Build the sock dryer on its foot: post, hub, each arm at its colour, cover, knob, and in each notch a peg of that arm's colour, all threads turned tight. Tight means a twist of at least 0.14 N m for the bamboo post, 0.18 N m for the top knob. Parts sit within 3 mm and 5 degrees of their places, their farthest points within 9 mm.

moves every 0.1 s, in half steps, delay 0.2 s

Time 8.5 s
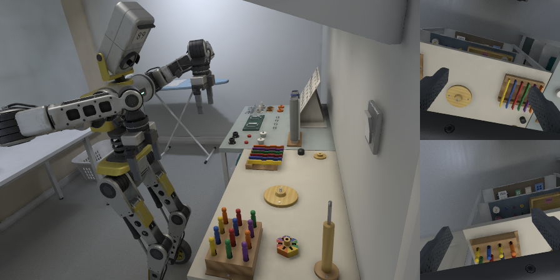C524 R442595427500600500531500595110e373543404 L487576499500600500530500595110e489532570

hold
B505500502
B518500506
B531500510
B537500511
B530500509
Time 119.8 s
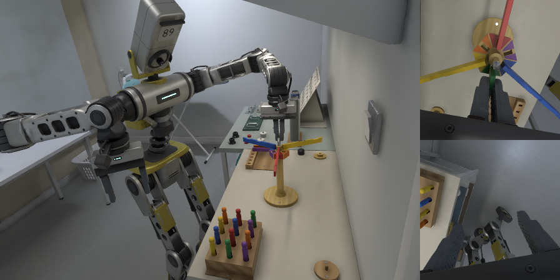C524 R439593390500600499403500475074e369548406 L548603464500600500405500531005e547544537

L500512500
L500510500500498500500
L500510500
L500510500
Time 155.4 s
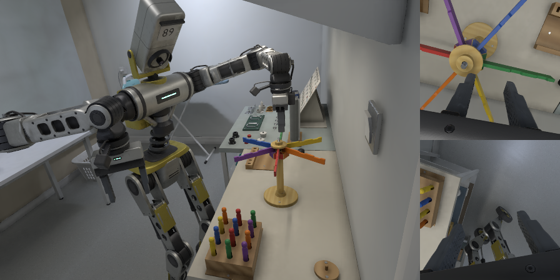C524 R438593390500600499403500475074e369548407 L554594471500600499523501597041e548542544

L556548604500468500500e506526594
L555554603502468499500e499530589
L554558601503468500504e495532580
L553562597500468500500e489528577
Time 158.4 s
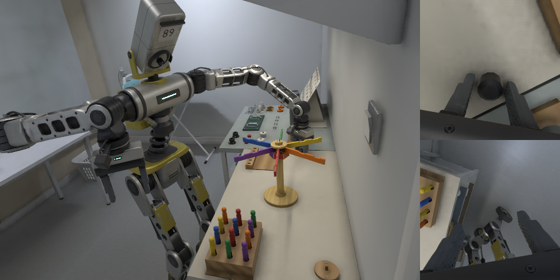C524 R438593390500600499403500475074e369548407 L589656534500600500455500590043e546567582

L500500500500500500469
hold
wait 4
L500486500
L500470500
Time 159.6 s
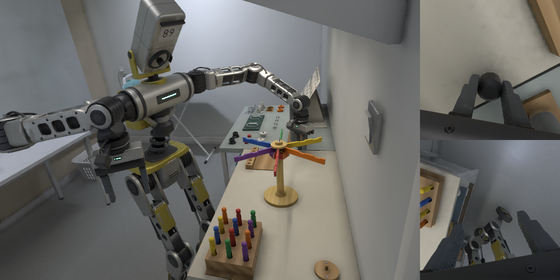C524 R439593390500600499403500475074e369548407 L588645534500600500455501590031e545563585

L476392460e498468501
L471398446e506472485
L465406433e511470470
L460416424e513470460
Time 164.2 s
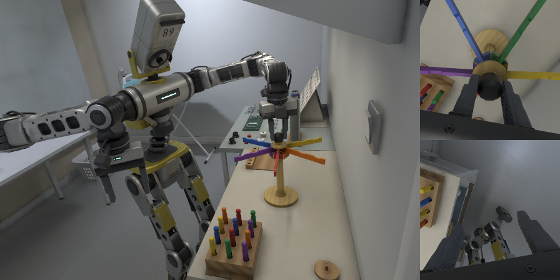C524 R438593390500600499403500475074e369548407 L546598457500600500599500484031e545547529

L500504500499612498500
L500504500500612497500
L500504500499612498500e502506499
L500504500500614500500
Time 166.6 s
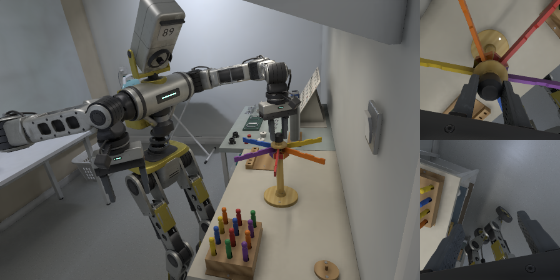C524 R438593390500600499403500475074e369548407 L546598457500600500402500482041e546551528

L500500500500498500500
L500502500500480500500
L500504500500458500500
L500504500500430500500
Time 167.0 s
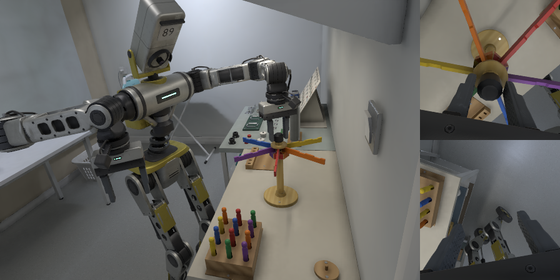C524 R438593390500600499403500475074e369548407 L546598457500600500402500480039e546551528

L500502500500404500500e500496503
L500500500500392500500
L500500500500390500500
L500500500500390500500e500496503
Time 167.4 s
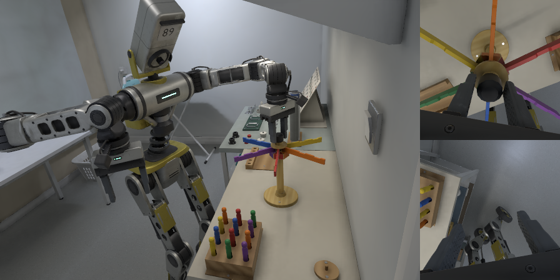C524 R439593390500600499403500475074e369548407 L546599457500600500429500429039e546551528

L500500500500388500500
L500500500500388500500
L500500500498390501500e500494503
L500500500498390501500
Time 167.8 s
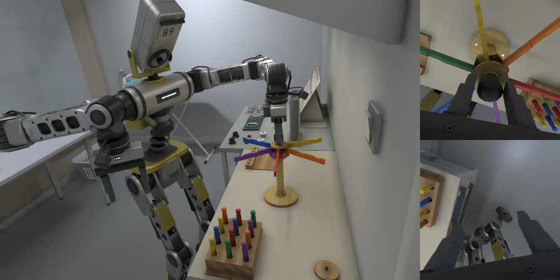C524 R439593390500600499403500475074e369548407 L546599457500600500505500400039e546551528

L498500501500388500500
L500500500500388500500e499490498
L500500500500390500500
L500498500500390500500
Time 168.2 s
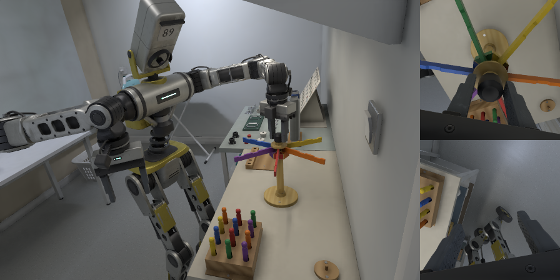C524 R438593390500600499403500475074e369548407 L546599457500600500577500436039e546549529

L500502500500390503500
L500500500498388501500e500496500
L500500500500388500500
L500500500500390500500e498490501
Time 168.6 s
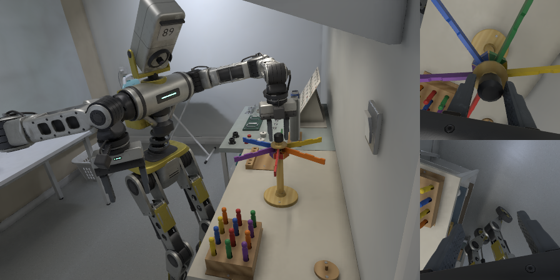C524 R438593390500600499403500475074e369548407 L546599457500600500599500513039e546548529

L500500500500390500500
L501500502500388500500
L500500500498388501500e498490501
L500500500498390501500
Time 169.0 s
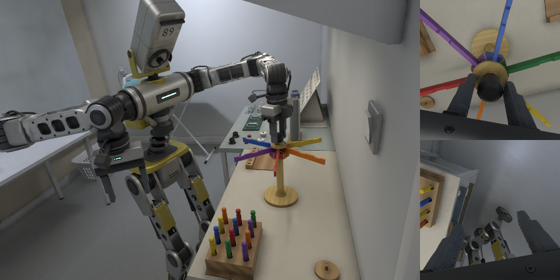C524 R439593390500600499403500475074e369548407 L546599457500600500557500582039e545547529

L500498500500390500500
L500500500500388500500
L500500500500388500500e498490501
L500500500498390501500
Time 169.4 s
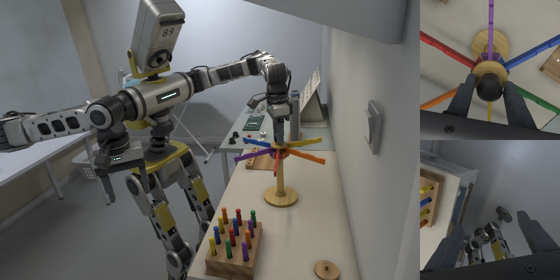C524 R438593390500600499403500475074e369548407 L546599457500600500478500598039e545546529

L500500500498392501500
L500502500500408500500e497492500
L500500500500430500500
L500498500500460500500
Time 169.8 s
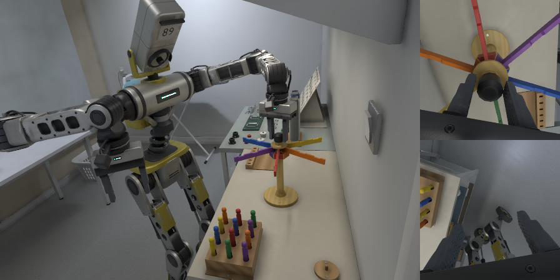C524 R438593390500600499403500475074e369548407 L546599457500600500414500551039e545544529

L500498500500486500500
hold
L500500500500500500461
hold
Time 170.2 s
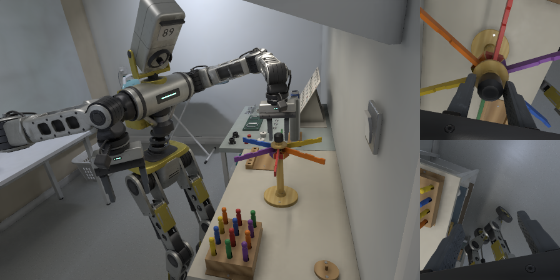C524 R439593390500600499403500475074e369548407 L546599457500600500404500528039e545543529

hold
hold
L500500500500502500500
L500500500500518500500
L500500500500542500500
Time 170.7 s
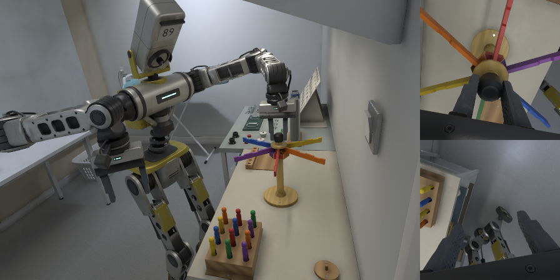C524 R438593390500600499403500475074e369548407 L546599457500600500404500529031e545543529

L500500500500572500500
L500500500500596500500e501504502
L500500500500608500500
L500500500500612500500
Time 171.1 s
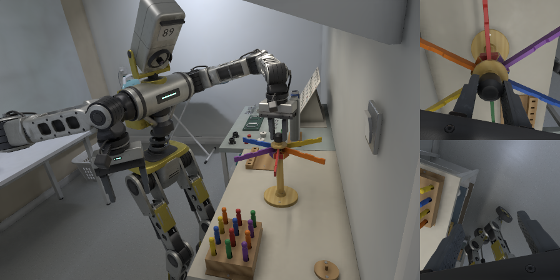C524 R439593390500600499403500475074e369548407 L546599457500600500430500571031e545544529

L500500500500612500500e502508499
L500500500500610500500
L500500500500610497500
L500500500499612498500e502506499
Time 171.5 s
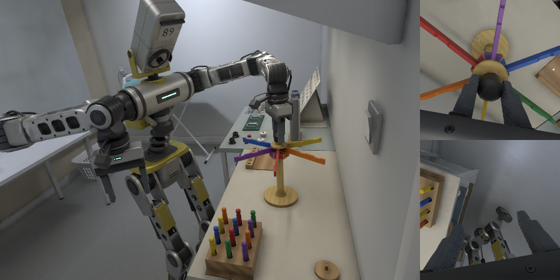C524 R439593390500600499403500475074e369548407 L546599457500600500505500600031e545546529

L500502500500612500500
L498502501502612499500e500502500
L498502501500612500500
L500502500500612500500
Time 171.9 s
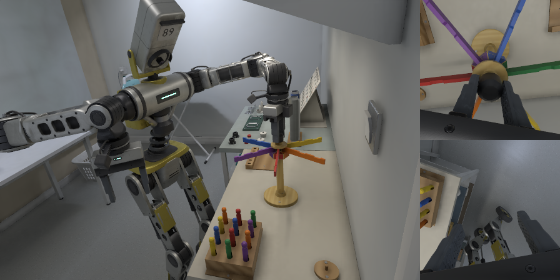C524 R438593390500600499403500475074e369548407 L546599457500600500577500564031e545547529

L500502500502612499500e500504503
L500502500502612499500
L501502502500610500500
L501502502499610498500
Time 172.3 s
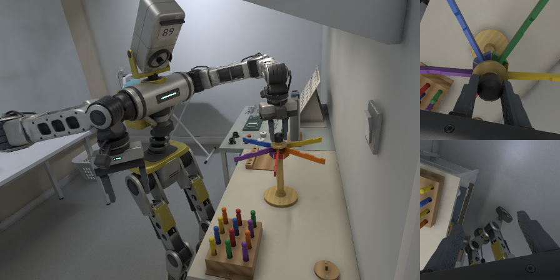C524 R438593390500600499403500475074e369548407 L546599457500600500599500485031e546549529

L500502500500612497500e500502500
L500502500500612497500
L501502502499612498500
L501502502499612498500e502502499
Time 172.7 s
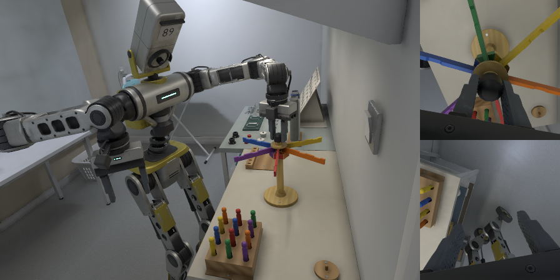C524 R438593390500600499403500475074e369548407 L546599457500600500556500417031e546550528

L500502500499612498500
L500502500499610498500
L500502500499610498500e501502502
L500502500500612500500
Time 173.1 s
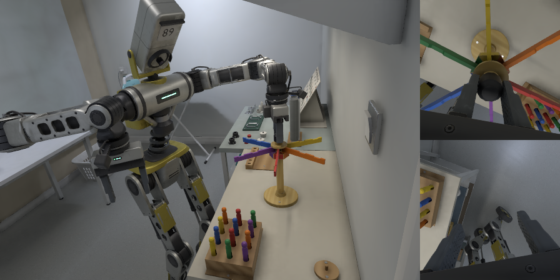C524 R438593390500600499403500475074e369548407 L546599457500600500477500403031e546551528

L500502500500612500500
L500502500499610498500e501502502
L500502500500594500500
L500502500500570500500
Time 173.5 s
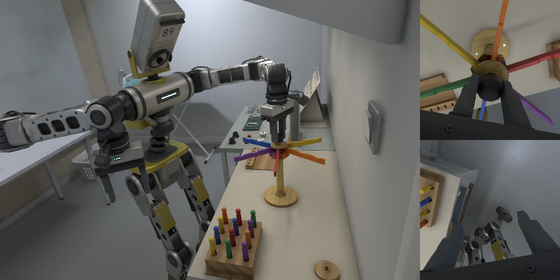C524 R439593390500600499403500475074e369548407 L546599457500600500413500451031e546551528

L500502500500540500500
hold
hold
L500502500500500500510
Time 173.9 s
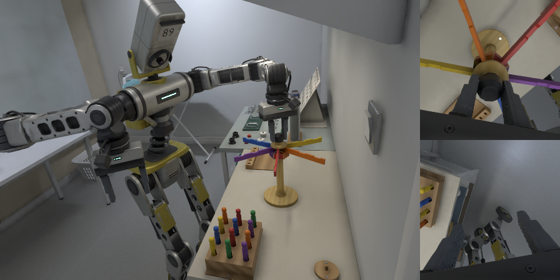C524 R438593390500600499403500475074e369548407 L546599457500600500401500483031e546552528

L500502500500500500508
hold
L500498500500482500500
L500498500500458500500
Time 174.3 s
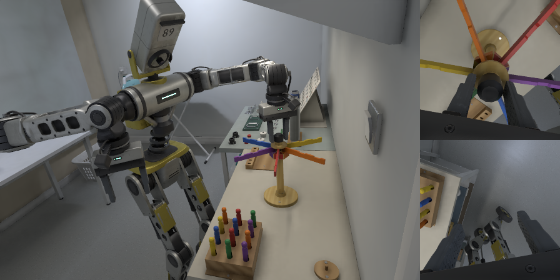C524 R439593390500600499403500475074e369548407 L546599457500600500401500483039e546552528

L500500500498428501500e501496504
L500500500498404501500
L500498500500392500500
L500500500500388500500e499492496
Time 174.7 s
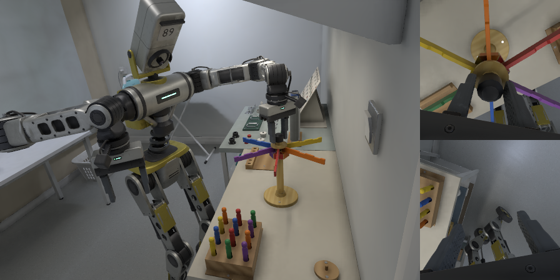C524 R439593390500600499403500475074e369548407 L546599457500600500421499438039e546552529

L500500500500388500500
L500500500500390500500
L500500500500390500500
L500500500500388500500e499490498
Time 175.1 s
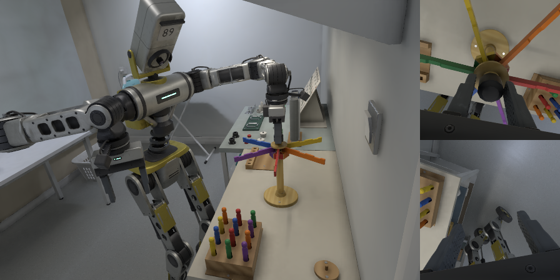C524 R438593390500600499403500475074e369548407 L546599457500600500492500400039e546551529

L500500500500388500500
L500500500500390500500
L500500500500390500500
L500500500500390500500e499492498
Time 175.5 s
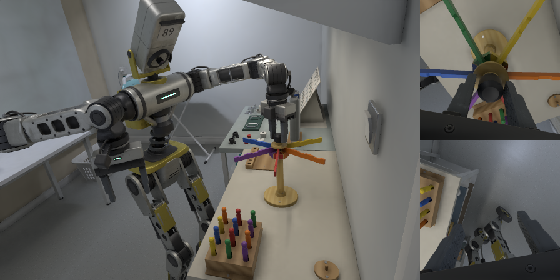C524 R438593390500600499403500475074e369548407 L546599457500600500568500427039e546550529

L500500500498388501500
L500500500498388501500
L500500500500390500500e499494498
L500500500500390500500
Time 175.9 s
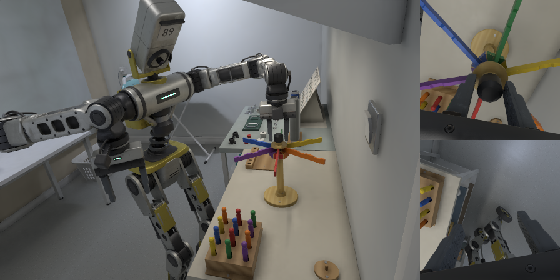C524 R438593390500600499403500475074e369548407 L546599457500600500600500502039e546549529

L500500500500388500500
L500500500498388501500e500494503
L500500500498390501500
L500500500500390500500
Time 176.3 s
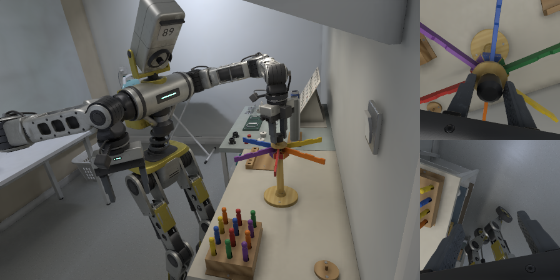C524 R439593390500600499403500475074e369548407 L546599457500600500566500575039e546548529

L500500500500388500500e498492501
L500500500500388500500
L500498500498390501500e498488501
L500500500498390501500
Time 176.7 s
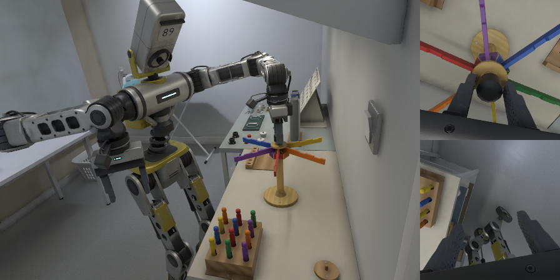C524 R439593390500600499403500475074e369548407 L546599457500600500489500599039e545546529

L500500500500390500500
L500500500500390500500e497490500
L500500500500406500500
L500500500500430500500
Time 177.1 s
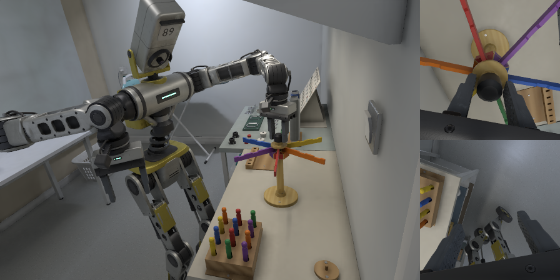C524 R439593390500600499403500475074e369548407 L546599457500600500420500560039e545544529

L500500500500460500500
hold
hold
L500500500500500500461
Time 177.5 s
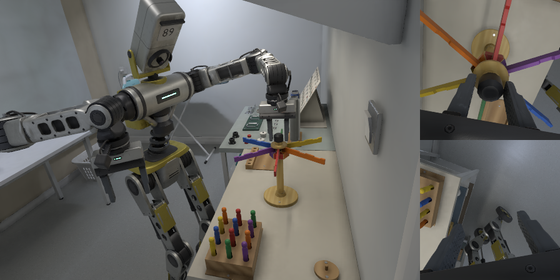C524 R439593390500600499403500475074e369548407 L546599457500600500405500530039e545544529

hold
hold
hold
L500500500500502500500
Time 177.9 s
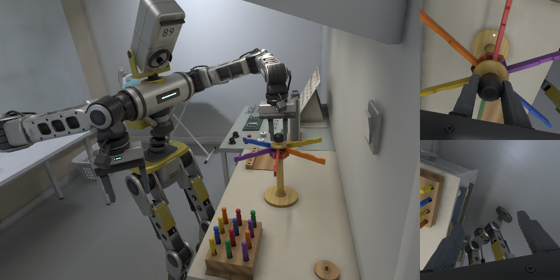C524 R439593390500600499403500475074e369548407 L546599457500600500404500530031e545544529

L500500500500520500500
L500500500500544500500
L500500500500572500500e501504502
L500500500500596500500
L500500500500608500500
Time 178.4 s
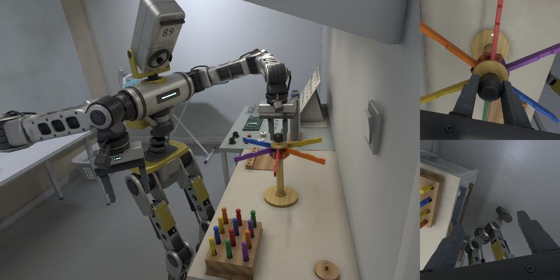C524 R439593390500600499403500475074e369548407 L546599457500600500414500550031e545544529

L500500500500610500500e501504502
L500500500500610500500
L500500500502612499500
L500500500502612499500
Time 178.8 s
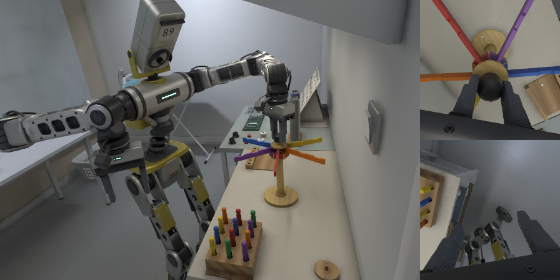C524 R439593390500600499403500475074e369548407 L546599457500600499476500597031e545546529

L498500501502612499500e500502500
L498500501502612499500
L500502500502612499500
L500502500502610499500e500504500
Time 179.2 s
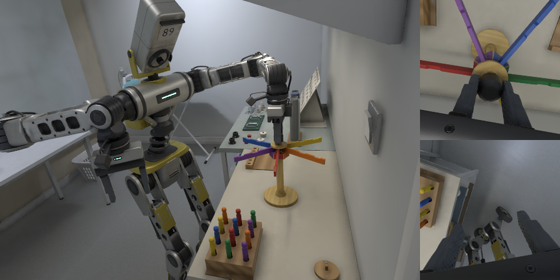C524 R439593390500600499403500475074e369548407 L546599457500600499556500583031e546547529

L498502501502610499500
L501502502502612499500
L501502502500612497500
L501502502500612497500e500500500
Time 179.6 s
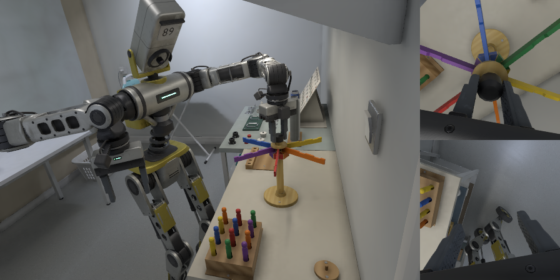C524 R439593390500600499403500475074e369548407 L546599457499600500599501515031e546549529

L501502502500612497500
L500502500500612497500
L501502502500610497500
L501502502499610498500e501500502
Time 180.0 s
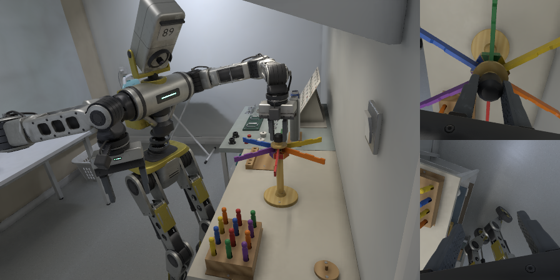C524 R438593390500600499403500475074e369548407 L546599457499600500578500437031e546550529

L500502500499612498500
L500502500499612498500
L500502500499612498500
L500502500499612498500e501500502
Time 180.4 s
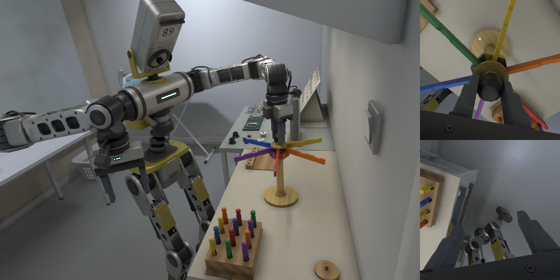C524 R438593390500600499403500475074e369548407 L546599457500600500506500400031e546551528

L500502500500612500500
L500502500500612500500
L500502500500610500500
L500502500500592500500e500498500
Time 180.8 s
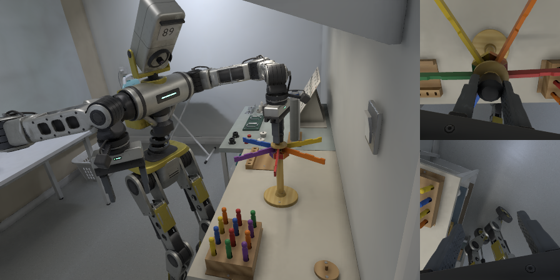C524 R438593390500600499403500475074e369548407 L546599457500600500430500429031e546552528

L500502500500570500500
L500502500500540500500
hold
L500502500500502500500
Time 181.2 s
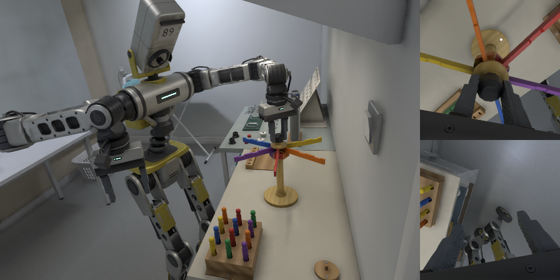C524 R438593390500600499403500475074e369548407 L546599457500600500402500482031e546552529

hold
L500502500500500500510
L500502500500500500508
L500500500500498500500
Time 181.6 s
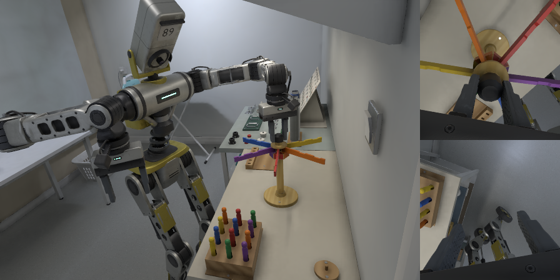C524 R438593390500600499403500475074e369548407 L546599457500600500401500485040e546552529

L500498500500480500500
L500498500500458500500
L502500499500428500500
L500500500498404501500
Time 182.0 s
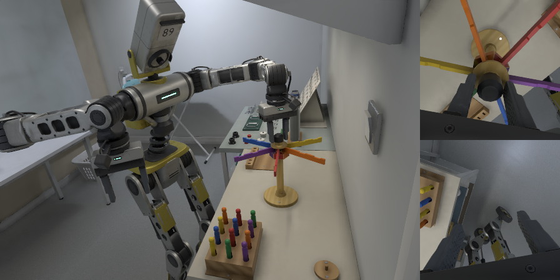C524 R438593390500600499403500475074e369548407 L546599457500600500404500471039e546552528

L500500500498392501500e501496504
L500500500500390500500
L500500500500388500500
L500500500500388500500e499490498
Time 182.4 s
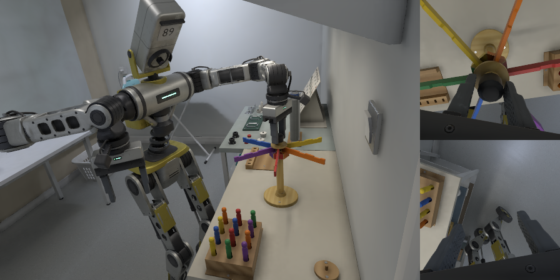C524 R439593390500600499403500475074e369548407 L546599457500600500451500413039e546551529

L500500500500388500500
L500498500500388500500
L500500500500390500500
L500502500500390500500e499492498
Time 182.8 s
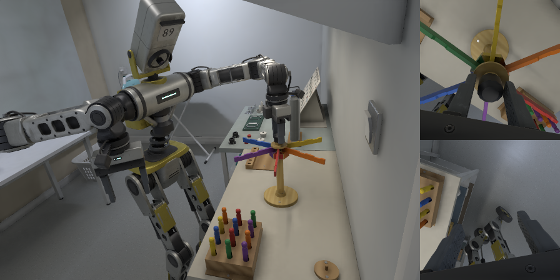C524 R438593390500600499403500475074e369548407 L546599457500600500532500405039e546550529

L500500500500388500500
L500500500498388501500
L500500500498388501500
L500500500500390500500e499492498
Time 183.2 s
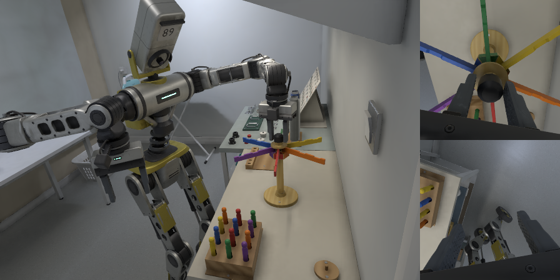C524 R438593390500600499403500475074e369548407 L546599457500600500592500460039e546550529

L500500500500390500500
L500500500500388500500
L500500500498388501500e500494503
L500500500498388501500
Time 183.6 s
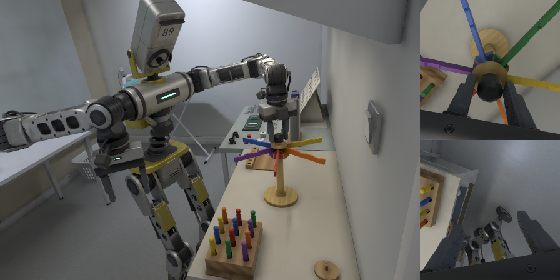C524 R438593390500600499403500475074e369548407 L546599457501600500591500541039e546549529

L500500500500388500500
L500500500500390500500e497490497
L500500500498390501500
L500498500498388501500
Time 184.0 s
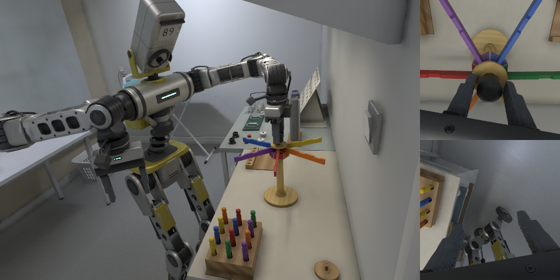C524 R439593390500600499403500475074e369548407 L546599457501600500531500595039e545547529

L500500500500388500500e497490497
L500500500500390500500
L500500500498390501500
L500500500498390501500
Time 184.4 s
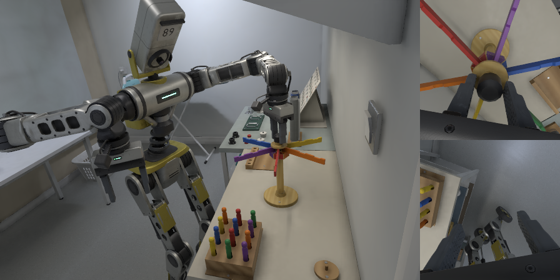C524 R439593390500600499403500475074e369548407 L546599457500600500451500587039e545545529

L500500500500406500500e497490500
L500500500500430500500
L500500500500460500500
hold
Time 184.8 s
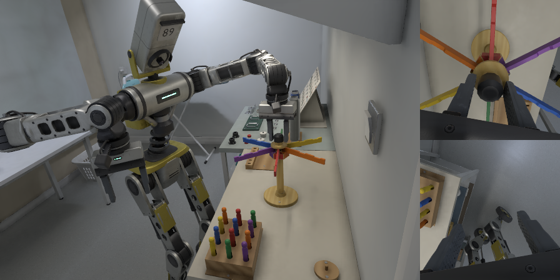C524 R438593390500600499403500475074e369548407 L546599457500600500407500536039e545544529

L500500500500498500500
L499500498500500500461
hold
L500500500
